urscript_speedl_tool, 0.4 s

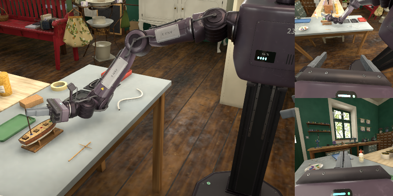R -404 501 829, -80 -24 -55, -57 0 82, 3. L 382 369 645, -68 55 49, 62 5 79, 110. Camera 642, 0 47 88, 100 0 0

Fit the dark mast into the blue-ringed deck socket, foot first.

speedl(in_tool([0.002, 0.000, 0.001, 0.01, 0.00, 0.00]), a=5) # right
rq_move(200) # right
speedl(in_tool([0.000, 0.000, 0.000, 0.00, 0.00, 0.00]), a=5) # left
rq_move(0) # left
